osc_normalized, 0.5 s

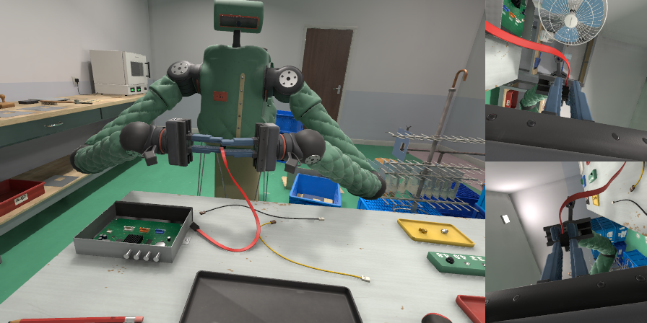R 675 87 170, 0 100 2, 0 2 -100, 13. L 693 112 170, 38 -93 0, 0 0 100, 13. Camera 1226 234 331, -93 -14 -33, -17 98 5

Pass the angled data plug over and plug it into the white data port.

[0.043, -0.033, 0.003, -0.107, -0.025, -0.003, 1.00, -0.019, 0.072, 0.006, -0.004, 0.004, 0.028, 0.40]
